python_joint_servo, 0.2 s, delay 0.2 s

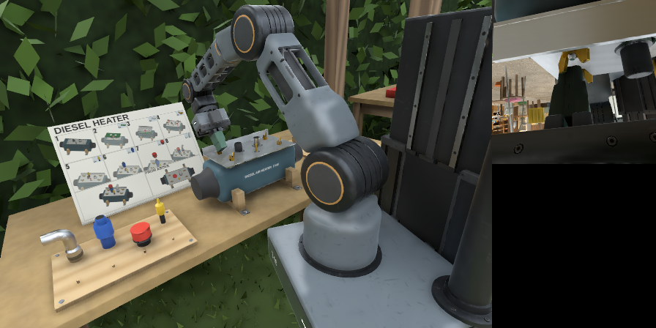R joints 65 34 85 1 96 2, 235 -367 163, -22 53 -82, -92 -39 0, 0. Torso joints 412. Base. Camera 308 394 429, -17 -90 -40, -97 22 -8
arm.servo_j([1.136, 0.586, 1.489, 0.022, 1.681, 0.033])
arm.gripper.move(0.000)
torso.move(0.412)
base.move(0.000, 0.000, 0.000)

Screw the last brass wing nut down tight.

arm.servo_j([1.114, 0.675, 1.343, 0.036, 1.739, 0.053])
